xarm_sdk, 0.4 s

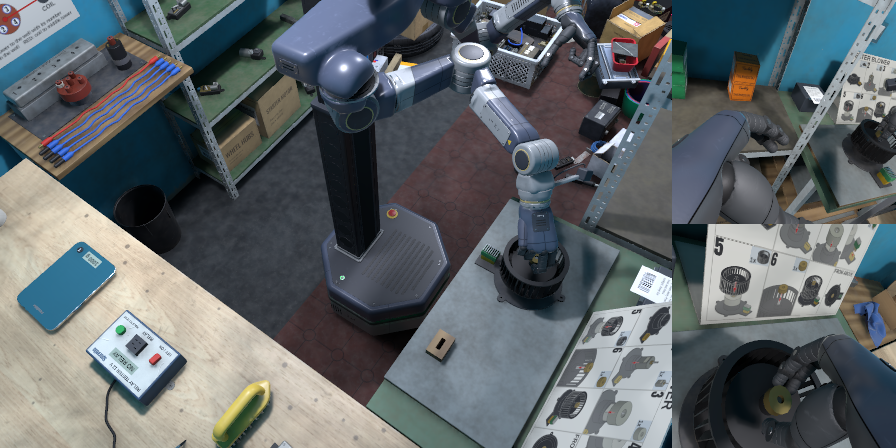R 560 -203 1024, -1 0 -100, 64 -77 -1, 31, tips 15 23 125, 24 69 125, 6 69 125, -10 43 56, -22 42 51. L 403 248 1156, -3 -82 -57, -100 3 1, 80, tips 15 1 125, 24 -94 125, 6 -94 125, -10 -40 66, -21 -39 59. Base. Camera 635 -886 2060, -40 41 -82, 80 59 -10
right.set_servo_cartesian([560.2, -203.4, 1023.6, -179.6, 0.4, 39.8])
right.set_gripper_position(277)
right.move_thumb(15.2, 23.1, 124.8)
right.move_index(23.6, 69.3, 125.0)
right.move_middle(6.1, 69.5, 124.9)
right.move_ring(-10.3, 42.9, 55.8)
right.move_little(-22.0, 41.8, 51.1)
left.set_servo_cartesian([403.3, 248.0, 1156.3, 179.2, -55.0, -90.8])
left.set_gripper_position(709)
left.move_thumb(15.2, 0.9, 124.8)
left.move_index(24.0, -94.1, 125.5)
left.move_middle(6.3, -94.3, 125.0)
left.move_ring(-9.8, -40.4, 65.9)
left.move_little(-20.9, -38.8, 59.4)
base.move(0.0, 0.0, 0.0)

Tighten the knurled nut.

right.set_servo_cartesian([560.2, -203.8, 1024.6, -179.7, 0.1, 73.4])
right.set_gripper_position(291)
right.move_thumb(15.2, 22.8, 124.8)
right.move_index(23.6, 70.3, 124.9)
right.move_middle(6.1, 70.5, 124.9)
right.move_ring(-10.3, 40.6, 62.0)
right.move_little(-22.3, 40.2, 55.2)
left.set_servo_cartesian([403.4, 247.9, 1156.4, 179.3, -55.0, -90.8])
left.move_thumb(15.3, 1.3, 124.3)
left.move_middle(6.3, -94.6, 125.0)
left.move_ring(-9.9, -40.4, 65.8)
left.move_little(-20.6, -38.8, 59.4)
base.move(0.0, 0.1, 0.0)
